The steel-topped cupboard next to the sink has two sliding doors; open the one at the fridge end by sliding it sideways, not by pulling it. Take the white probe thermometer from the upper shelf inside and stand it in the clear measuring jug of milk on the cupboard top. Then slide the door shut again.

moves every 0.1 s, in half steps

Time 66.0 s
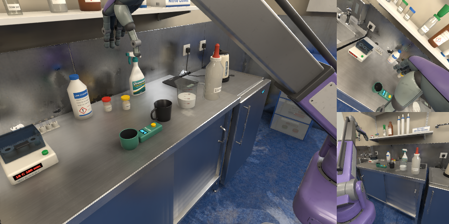C530 R469521374500600500427500569093t515490622i521603619m504605623r487605619l472601598e512486359

R502498500
R502502500
R504510501e498514500
R504522501e500524500
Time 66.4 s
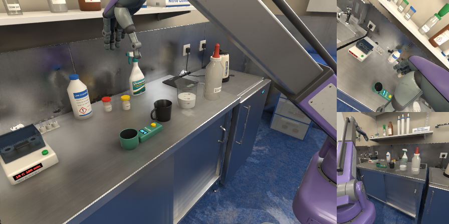C530 R469523374500600500427500569093t515490622i521603619m504605623r487605619l472601598e512487359

R504532501e500534498
R502542500e498544500
R501548502e498550500
R501548502e498550500
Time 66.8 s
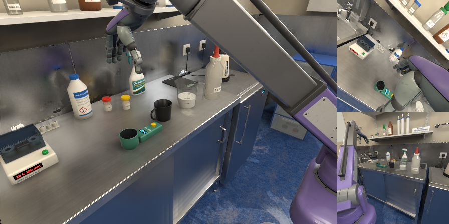C530 R469533374500600500427500569093t515490622i521603619m504605623r487605619l472601598e512496359

R502546500e498548500
R502544500e499546498
R504542501e500544498
R504540501e500544500
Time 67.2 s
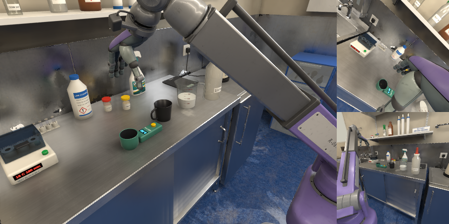C530 R469543374500600500427500569093t515490622i521603619m504605623r487605619l472601598e512506359

R502540500e498544500
R502540500e498542500
R502542500e498544500
R503536503e500538500
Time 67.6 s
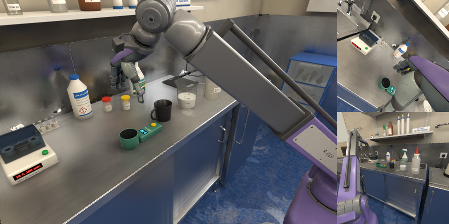C530 R469552374500600500427500569093t515490622i521603619m504605623r487605619l472601598e512516359

R501532502e500534498
R502536500e498538500
R502536500e499538498
R504530501e500534498
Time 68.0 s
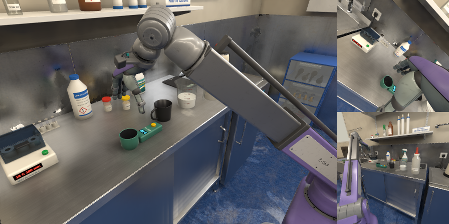C530 R469559374500600500427500569093t515490622i521603619m504605623r487605619l472601598e512523359

R504534501e498538500
R502536500e498540500
R502528500e498532500
R502516500
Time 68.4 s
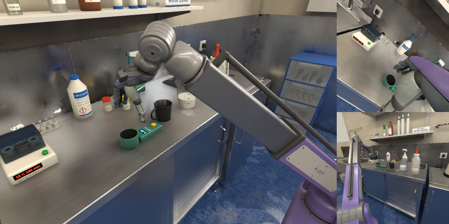C530 R469566374500600500427500569093t515490622i521603619m504605623r487605619l472601598e512531359

hold
hold
hold
hold
R527512525487510501500t500501500i500499500m500499500r500499500l500499500
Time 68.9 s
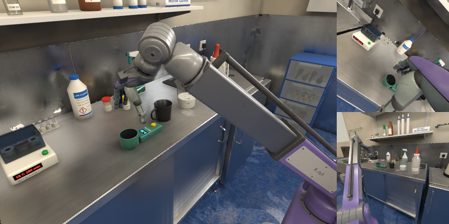C530 R469566374500600500427500569093t515490622i521603619m504605623r487605619l472601598e512531359

R552528547474520504500t500504500i500496501m500496500r500496500l500497502
R573538567464528506500t500508500i500493502m500492500r500492500l500495503
R581542573460532505500t500510500i500491503m500490500r500490500l500493504
R589546577458534504500t500511500m500489500r500490500l501493503
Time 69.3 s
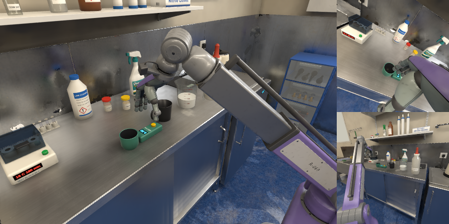C530 R482574385494597477441515579084t515498622i521597621m504598623r488597620l472596601e524537375

R593550577456534504500t500511500i500494501m500489500r500490500l501493503
R596552580454534503500t500511500i500493501m500489500r500489500l500492503
R596552580456536504500t500509500i500491501m500489500r500489500l500493503
R596552578456536504500t500507500i500490501m500489500r500489500l500492502
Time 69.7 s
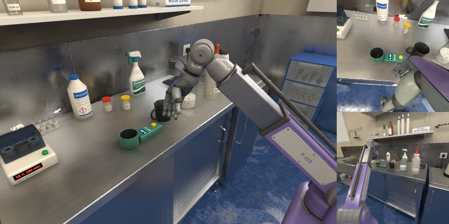C530 R501585400481584449461541583060t515511622i521587623m504584623r488584620l472587605e544548398

R595552576456536504500t500505500i500490500m500495500r500491500l500491502
R595552576456536504500t500505500i500490500m500495500r500495500l500492502
R593554576456536504500t500506500i500497500m500496500r500497500l500498501
R595554576454538503500t500505500i500497500l500499500
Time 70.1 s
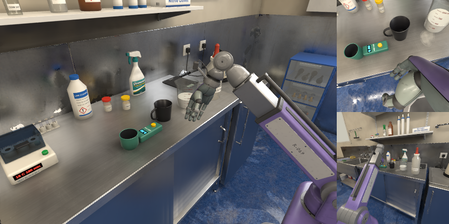C530 R521595415461563432480566572044t515517622i521576623m504576623r488576620l472578607e566563418

R595554576454538503500t500499500i500497500l500498500
R593556576454538503500t501509498i500490499m500496499
R591556575454538503500t500499500i500499500m500500499
R589558577454536503500t500502500i500501500m500500499
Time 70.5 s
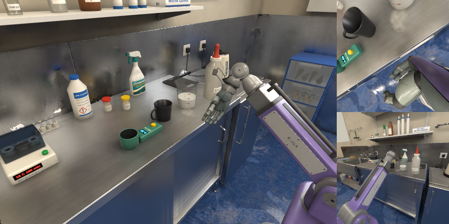C530 R540606431439536429494587549033t516523621i521570623m504572622r488575620l472576607e588579435

R588560579452536503500t499498500i500504500m500502500l501498500
R582560577452536501500m500501501
R579560576454538502500
R576564578452538501500
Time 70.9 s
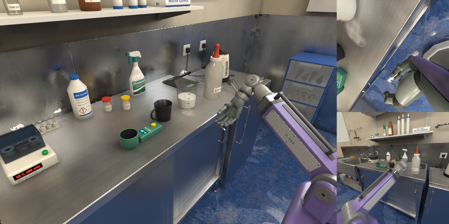C530 R557618448420510441500599516038t515521622i521574623m504574623r488575620l473574607e609597449

R575566575452536503500
R573568573450534503500
R571570566450534503500
R566574559451532501500
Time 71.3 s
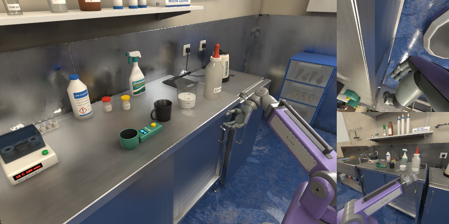C530 R572632464408488464496598479038t515521622i521574623m504574623r488575620l473574607e626615461

R565578555449532500500
R562580552449532500500
R556582550448530502500
R550582549446528502500
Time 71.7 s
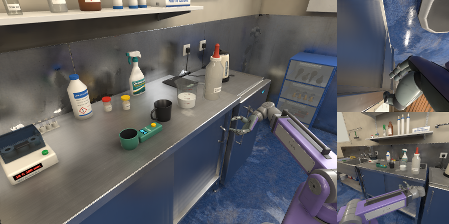C530 R585649476403478493485582445038t515521622i521574623m504574623r488575620l473574607e640636467

R546584550444528501500
R539586550447528500500
R535588553445528499500
R530588554444526501500
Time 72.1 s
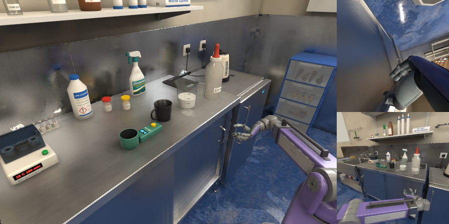C530 R595668488405479522470554421038t515521622i521574623m504574623r488575620l473574607e650656472

R524588555446526502500
R521590558444526501500
R515586559446524502500
R506572555454520502500
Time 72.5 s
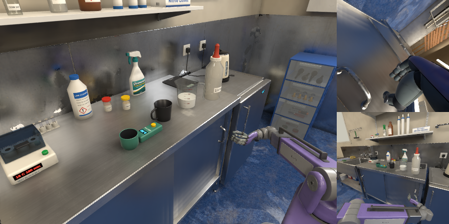C530 R599687501411490545454519413038t515521622i521574623m504574623r488575620l473574607e655675478

R495558548463518499500
R482540541473512500500
R474522533485508501500
R469510528494504501500
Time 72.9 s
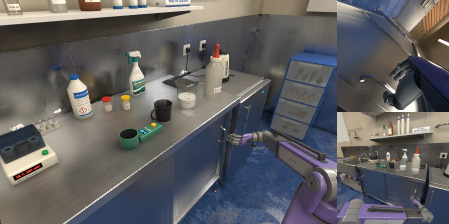C530 R596697511416499554446500416038t515521622i521574623m504574623r488575620l473574607e652684484

R468502521t500501500m500498500r500497500l500494501
R474498514t500504500i500496500m500495500r500494500l500491501
R481498510m500495500r500494500l500493500
Rt500504500m500495500r500494500l500500499
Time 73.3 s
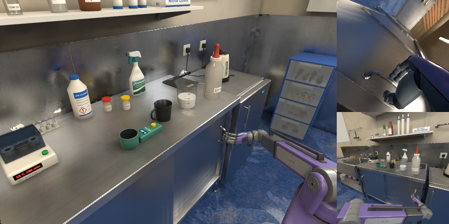C530 R591697515416500555445500416032t515524622i521571623m504570623r488570620l473566608e648684487

Rt500503500i500497500m500495500r500494500l500502500
Rt500503500i500497500m500495500r500494500l500498500
Rt500504500i500497500m500495500r500494500l500495500
Rt500504500i500497500m500495500r500494500l500497500
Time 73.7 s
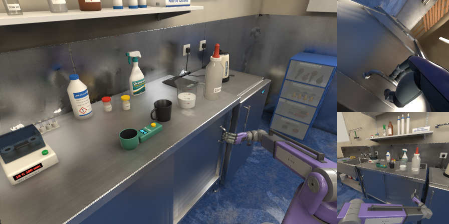C530 R591697515416500555445500416024t515527622i521568623m504564623r488563620l473565608e647684487

Rt500504500i500497500m500495500r500498499l500496500
Rt500504500i500497500m500495500r500499499l500495500
Rt500504500i500497500m500495500l500494500
Rt500504501i500497500m500499500l500494499
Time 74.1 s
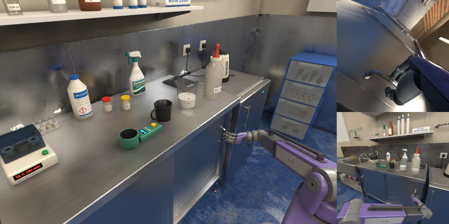C530 R591697515416500555445500416015t515532622i521564623m504559624r487562620l472560608e647684487

R500498500t500504500i500496499l500494499
Rt500504500i500496499m500500499
R495500497t500505499l500499500
R490500489500498500500t500504500i500504501
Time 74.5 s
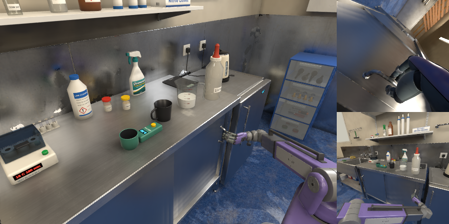C530 R590697515416500555445500416008t515537622i521560622m504559623r487562619l472554607e647684487

R480502481500496500500t500504500l500499500
R470502470500494500500t500501500l500499500
R457500457500490500500t501508497i500497499m500498499l500504501
R446500442500488500500t502523491i499491498m500495498r500498499
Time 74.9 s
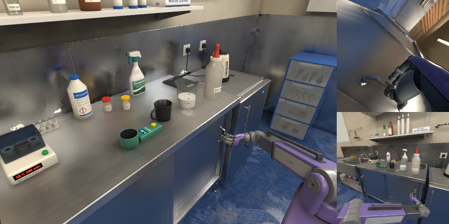C530 R585698510414500551449500414017t515529624i521564623m504559623r487561619l472555607e642684484

R437500429500486500500t504534485i499486496m500493497r500497499
R432498422500486500500t505535483i499487496m500493497r500497499
R430498415500484500500t504529485i500492497m500496498
R430498414500484500500t504523487
